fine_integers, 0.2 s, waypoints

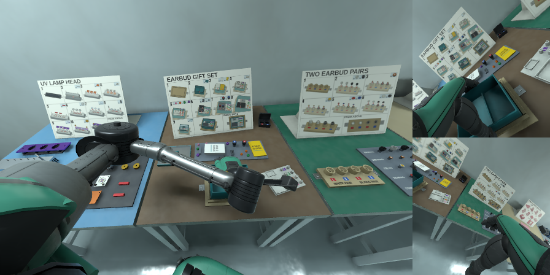R 302 -422 283, 0 0 -100, 98 21 0, 96, tips 15 -12 123, 21 106 124, 4 106 125, -13 107 122, -28 104 102. L 394 66 59, 7 10 -99, -92 -38 -11, 96, tips 14 15 122, 21 -110 123, 4 -100 126, -13 -100 122, -28 -106 100. Base. Camera 145 32 484, 67 30 -68, 36 -93 -5
30217,-42212,28338,19687,24452,7,9600,1505,-1210,12305,2109,10570,12422,398,10637,12530,-1252,10677,12160,-2815,10442,10219,39352,6642,5860,-25146,16693,-103,9600,1441,1476,12179,2076,-10969,12255,390,-9992,12625,-1259,-9966,12218,-2786,-10608,10042,0,0,0

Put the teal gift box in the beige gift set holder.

30178,-42213,28348,19684,24451,15,9600,1492,-1200,12307,2112,10562,12425,393,10631,12533,-1256,10666,12164,-2815,10434,10224,39280,6538,5774,-25229,16766,-73,8910,1427,-122,12570,1991,-9924,12588,468,-9707,12608,-1225,-9748,12293,-2778,-10638,10040,8,28,-6
